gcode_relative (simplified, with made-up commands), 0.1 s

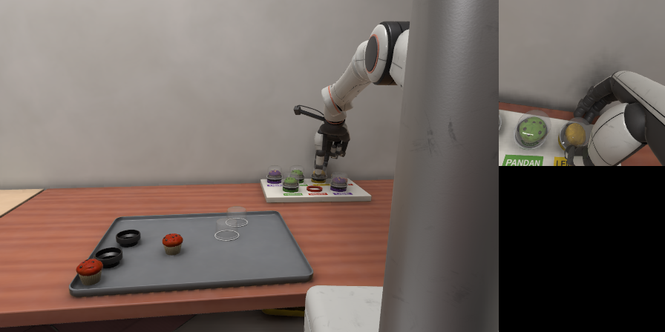R 955 31 871, 9 11 -99, 96 -28 5, 49, tips 21 30 177, 34 100 178, 9 100 178, -14 59 84, -31 58 76. Base. Camera -215 249 1143, 97 2 -22, 3 -100 0

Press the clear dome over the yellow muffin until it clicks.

G91 G1 X0.0 Y0.0 Z0.0 A0.0 B0.0 C0.0 S55.0
M100 (thumb) -0.1 -1.6 -0.1
M100 (index) 0.0 1.6 0.0
M100 (middle) 0.0 2.7 -0.1
M100 (ring) 0.1 -0.3 1.2
